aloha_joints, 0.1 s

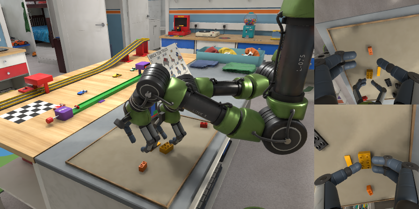R joints -59 23 74 -34 -75 -120, 423 234 47, 0 0 -100, -100 -2 0, 21, tips 0 -19 129, 12 19 130, -12 19 131. L joints 36 -8 125 23 -84 147, 403 401 119, 0 0 -100, 100 -3 0, 42, tips 0 30 130, 12 -29 131, -12 -29 131. Torso joints 616. Base. Camera -46 802 533, 62 -67 -41, -74 -67 -3
[0.622, -0.134, 2.179, 0.399, -1.465, 2.566, 0.33, 0.000, 0.030, 0.130, 0.012, -0.029, 0.131, -0.012, -0.029, 0.131, -1.028, 0.405, 1.284, -0.592, -1.315, -2.094, 0.17, 0.000, -0.019, 0.129, 0.012, 0.019, 0.130, -0.012, 0.019, 0.131, 0.616, 0.000, 0.000, 0.000]

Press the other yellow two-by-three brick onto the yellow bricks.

[0.622, -0.134, 2.179, 0.399, -1.465, 2.566, 0.33, 0.000, 0.030, 0.130, 0.012, -0.029, 0.131, -0.012, -0.029, 0.131, -1.030, 0.411, 1.231, -0.610, -1.280, -2.057, 0.17, 0.000, -0.020, 0.129, 0.012, 0.019, 0.131, -0.012, 0.019, 0.131, 0.616, 0.000, 0.000, 0.000]
